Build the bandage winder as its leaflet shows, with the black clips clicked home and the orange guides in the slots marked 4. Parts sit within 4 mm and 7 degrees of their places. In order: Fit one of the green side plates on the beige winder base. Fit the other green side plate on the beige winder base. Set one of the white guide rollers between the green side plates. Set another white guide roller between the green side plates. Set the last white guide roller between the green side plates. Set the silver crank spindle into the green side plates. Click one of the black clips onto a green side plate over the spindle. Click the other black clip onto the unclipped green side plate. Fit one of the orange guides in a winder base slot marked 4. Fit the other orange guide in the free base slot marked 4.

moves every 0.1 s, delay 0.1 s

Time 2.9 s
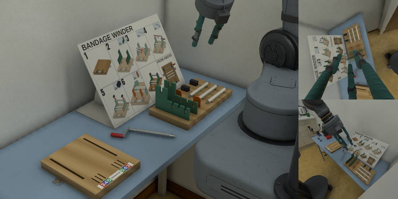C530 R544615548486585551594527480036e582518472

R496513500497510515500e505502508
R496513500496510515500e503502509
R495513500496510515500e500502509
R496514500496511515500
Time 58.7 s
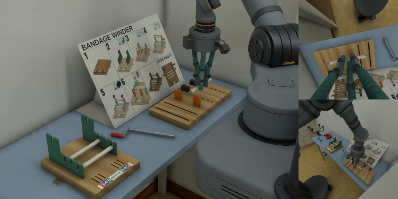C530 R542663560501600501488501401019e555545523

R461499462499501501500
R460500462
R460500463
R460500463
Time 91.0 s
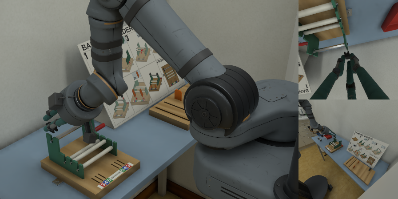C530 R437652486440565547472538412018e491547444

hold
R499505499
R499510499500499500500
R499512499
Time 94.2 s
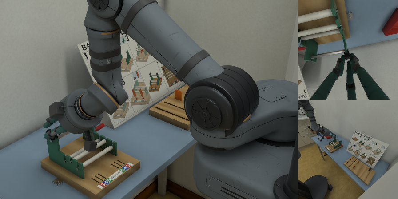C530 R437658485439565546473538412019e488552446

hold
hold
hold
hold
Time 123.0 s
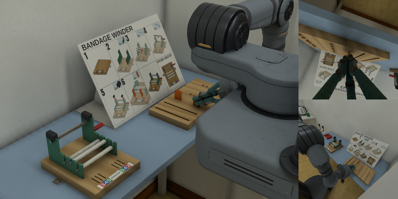C530 R546679565435558549510571430006e584580515

R500492500
R500487500
R499483499
R494484492
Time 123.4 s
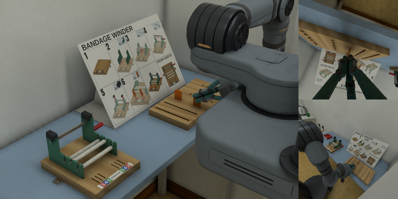C530 R546674565435558550510571430006e583575514

R487488483499500499500
R478492472
R471495463499500499500
R467497459499500499500
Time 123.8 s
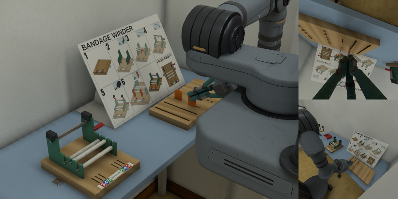C530 R538670554436559549510570429006e578568508

R466499457
R467500457498499499500
R467499457
R466499457498500499500
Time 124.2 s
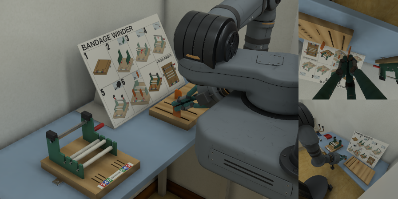C530 R521669533437561548512568428006e570565501

R466500457499500499500
R466500456499499498500e474500485
R466500456e472501486
R466499457498500499500
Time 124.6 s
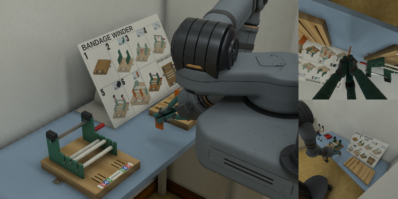C530 R508669516439563547513567427006e559565495

R466500457
R466500457499500499500
R467500457499500499500
R467499457499500498500
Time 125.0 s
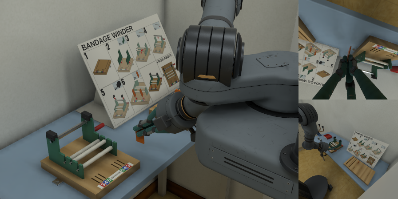C530 R492668496440566546514565426006e541568490

R467500456e432501465
R467501456499500499500e428495446
R467501457499500499500e432492437
R470503461499501498500e439494436
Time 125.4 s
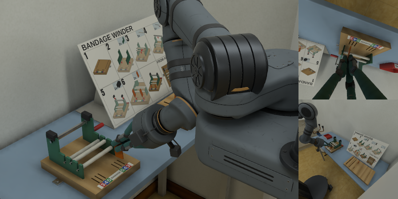C530 R480668479441567545516564425006e513567471

R473505466e449498443
R480504476e467498458
R488502487
R496501494
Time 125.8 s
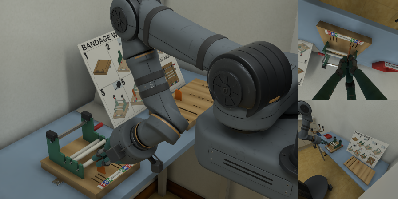C530 R471670468442568545516564424006e497566452

R499502497
hold
hold
hold
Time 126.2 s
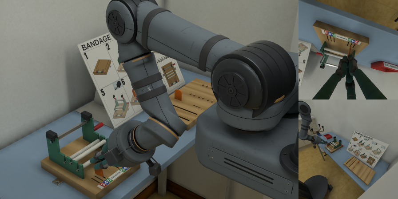C530 R470671467442568545516563424006e497567451

hold
hold
R499500500
hold
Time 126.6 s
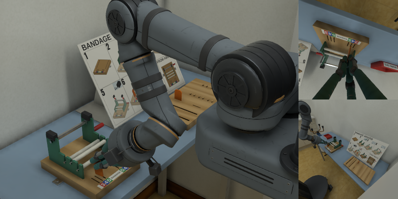C530 R470671467442568545516563424006e497567451

hold
hold
hold
hold
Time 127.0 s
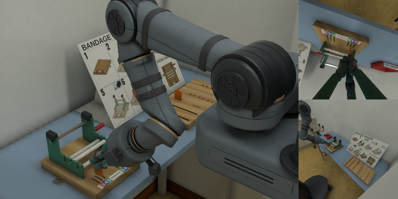C530 R470671467442568545516563424006e497566451

hold
hold
hold
hold
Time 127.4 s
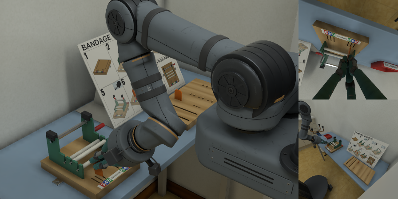C530 R470671467442568545516563424006e497566451

hold
hold
hold
hold
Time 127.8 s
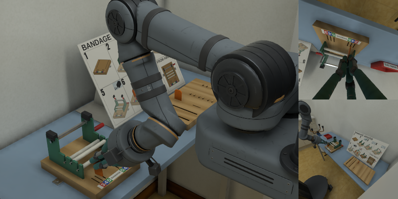C530 R470671467442568545516563424006e497566451

hold
hold
hold
hold
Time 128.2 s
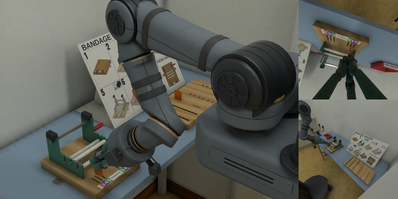C530 R470671467442568545516563424006e497566451

hold
hold
hold
R500501501499500500500
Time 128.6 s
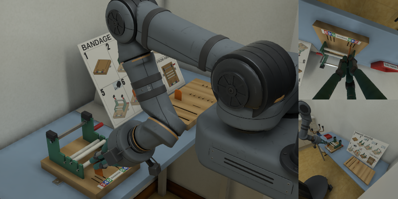C530 R470671467442568545516563424006e497566451

R499503501
R499504501
R500505501
R500504500
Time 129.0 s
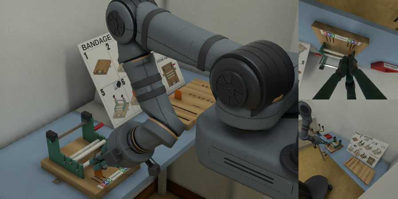C530 R470672468442568544516563424006e497568452

R500504500
R499503499
R499501498
R499500498500500499500
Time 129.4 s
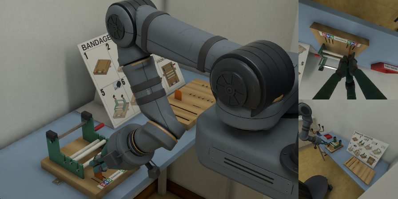C530 R470674467442568544516563424006e496569451

R498500498
R498501499
R498502500
R499504501
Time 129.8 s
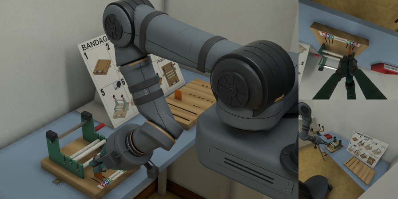C530 R469674468443569545516563424006e495569450

R500504501
R500503501
hold
hold
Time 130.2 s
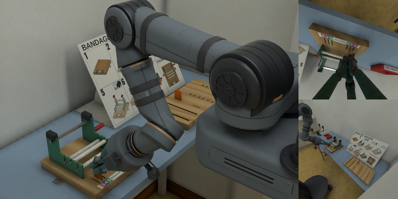C530 R470675468443569544517562424006e496570452

hold
hold
hold
hold
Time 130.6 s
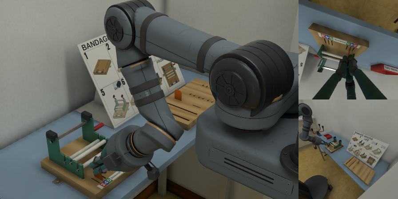C530 R470675468443569544517562424006e496570452

hold
hold
R500501500501500502500
R501501500502500503500
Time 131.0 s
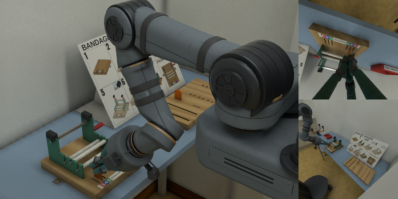C530 R470675468442568544516563424006e496571452

R501501499503500503500
R501501499503500503500
R501502499503500504500
R502502499502500504500
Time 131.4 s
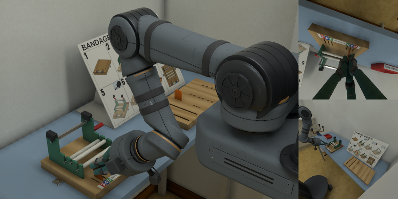C530 R470676467438563547512567427006e499576450

R502502499502500503500
R502503499503500503500e502513499
R501505499
R501507499e499513502
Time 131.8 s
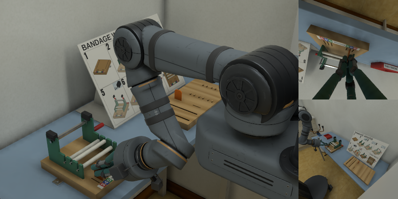C530 R471677467436559549509570429006e500581449

R500504500
R500503500500500500500
hold
hold
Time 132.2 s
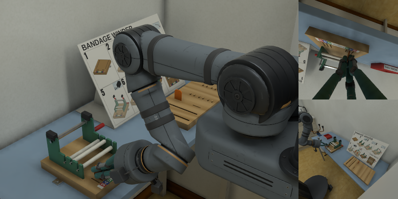C530 R471678467435558550509570430006e499583450

hold
hold
hold
hold
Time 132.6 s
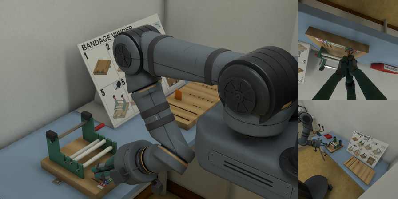C530 R471678467435558550509570430006e500583450

R500501500500500500514
hold
hold
hold
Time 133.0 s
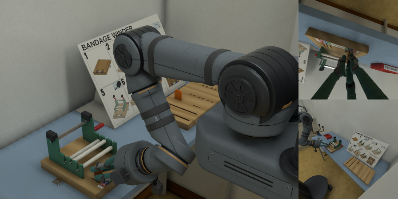C530 R471678467435558550509570430020e500584450

R500499500
hold
hold
hold
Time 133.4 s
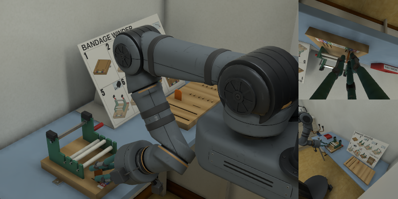C530 R471678467435558550509570430020e500583450

hold
hold
hold
hold
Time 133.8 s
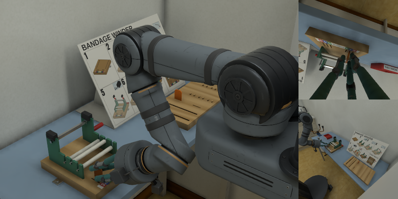C530 R471678467435558550509570430020e500583450

R502495499
R504488498500500500506
R508480498
R511475502
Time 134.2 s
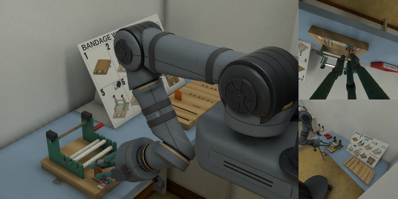C530 R473673466436558550509570430026e501579450

R515479515
R519487529
R523495540
R526498545
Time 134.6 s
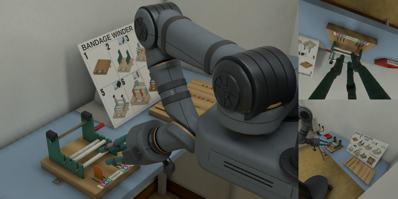C530 R481667476436558550509570430026e516574468

R527499546
R527499546
R527499546
R528500546
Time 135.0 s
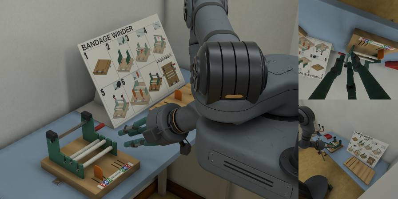C530 R492667496435558550509571430027e541570482

R528500545
R527499546e537494530
R526499545e533497534
R527501548e525496523
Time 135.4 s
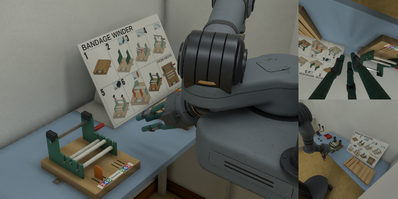C530 R504666516435558550509570430026e556566492

R526500545e515494512
R526497543e513495513
R526499545
R527500547
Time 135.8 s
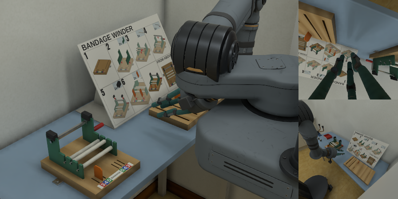C530 R516666535435558549509570430027e563565498

R526500546
R526499544
R526500545
R526502545
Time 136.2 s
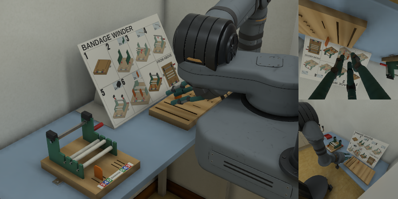C530 R527666555435558549510570429026e568566507

R524503541
R521504535
R515504524501500500500
R508503514
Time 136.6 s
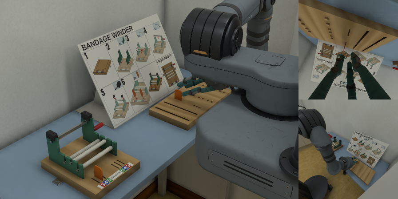C530 R536668570435558549510570430026e573571515

R503501507
R501500503
R501501501
hold
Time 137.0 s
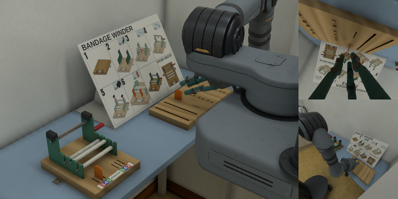C530 R537669572435558549510571430026e574572516

hold
hold
hold
hold
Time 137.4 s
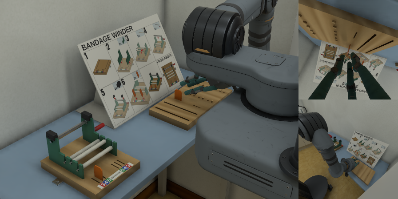C530 R537669572435558549510571430027e574572515

hold
hold
hold
hold
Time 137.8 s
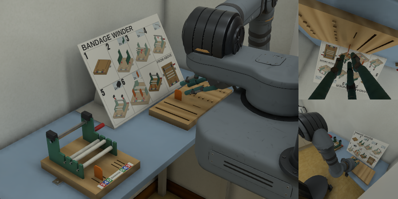C530 R537669572435558549510571430026e574572515

hold
hold
hold
hold
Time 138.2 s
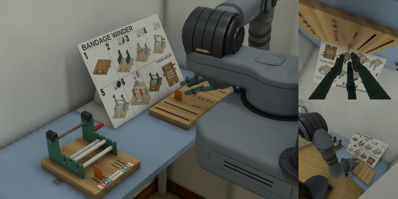C530 R537669572435558549510571430026e574572515

hold
hold
hold
R498503502
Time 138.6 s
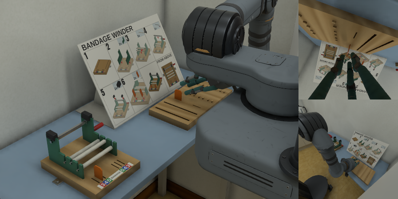C530 R537669572435558549510571430026e574572515

R495507504
R490514508
R487518510
R488517509
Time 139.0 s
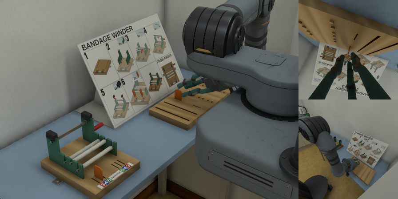C530 R533674575435558549510571430026e571577518

R492512506
R495508504
R496506503
R498504502
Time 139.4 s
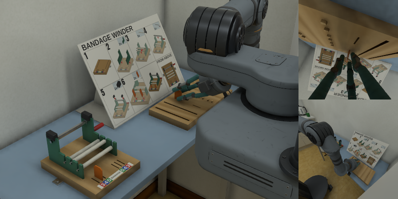C530 R530679577435558549510571430026e569582519

hold
hold
R500500500500500500474
hold
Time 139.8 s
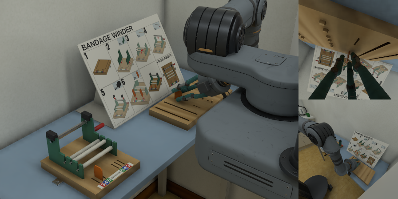C530 R530679577435558549509571430026e568582519

hold
hold
hold
hold
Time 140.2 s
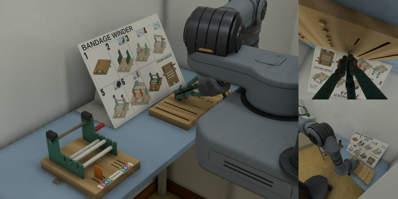C530 R530679577435558549509571430008e568582519

hold
hold
hold
hold
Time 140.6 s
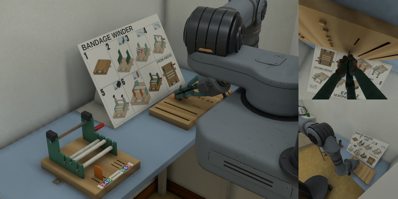C530 R530679577435558549509571430007e568582519

hold
hold
hold
R500496500
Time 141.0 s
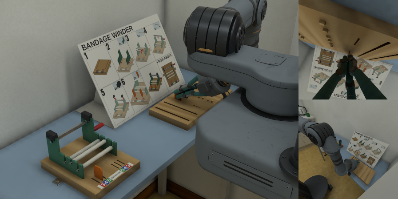C530 R530679577435558549509571430006e568582519

R500492500e497492495
R500487500
R499482499
R497475494499500499500
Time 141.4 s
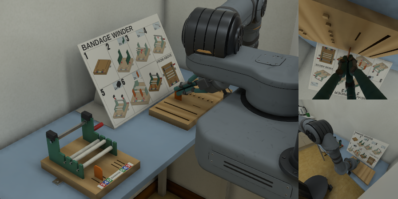C530 R530672577435558550509571430006e568577518

R493470487
R488467476
R482469467499499499500
R478477459
